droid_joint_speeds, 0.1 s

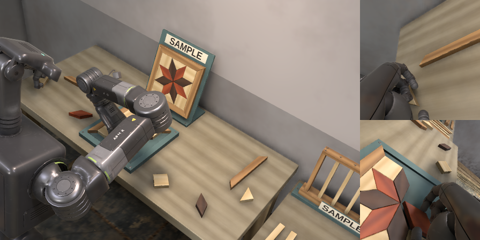R joints 114 1 -103 93 -81 114 1, 437 -18 29, 7 0 -100, -2 -100 0, 17, tips 17 24 107, 18 68 108, 6 45 63, -10 43 56, -22 41 51. L joints 91 89 -75 133 61 -75 66, 427 369 43, 1 -4 -100, -95 -31 0, 25, tips 16 -19 106, 17 -75 107, 6 -43 74, -10 -40 66, -21 -39 59. Torso joints 166. Base. Camera -311 -770 1074, 62 41 -67, 63 -77 10

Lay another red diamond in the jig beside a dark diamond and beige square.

[-0.02, -0.06, -0.01, -0.08, -0.02, -0.01, -0.02, 0.98, 0.000, 0.000, 0.000, 0.000, 0.000, 0.000, 0.000, 0.000, 0.000, 0.000, 0.000, 0.000, 0.000, 0.000, 0.000, 0.00, 0.00, 0.00, 0.00, 0.00, 0.00, 0.00, 0.73, 0.000, 0.000, 0.000, 0.000, 0.000, 0.000, 0.000, 0.000, 0.000, 0.000, 0.000, 0.000, 0.000, 0.000, 0.000, 0.000, 0.000, 0.000, 0.00]
